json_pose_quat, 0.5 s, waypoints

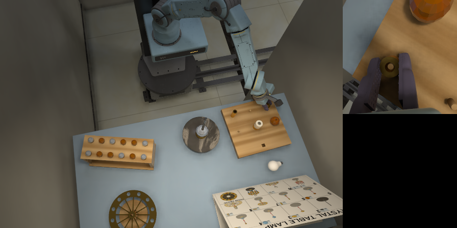R 637 361 802, 42 41 -81, 71 -71 0, 23. Base. Camera 996 -148 1947, -35 6 -94, 21 98 -2
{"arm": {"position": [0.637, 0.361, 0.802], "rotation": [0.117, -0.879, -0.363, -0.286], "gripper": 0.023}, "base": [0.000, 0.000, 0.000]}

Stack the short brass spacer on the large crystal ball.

{"arm": {"position": [0.638, 0.354, 0.831], "rotation": [0.111, -0.885, -0.352, -0.284], "gripper": 0.000}}
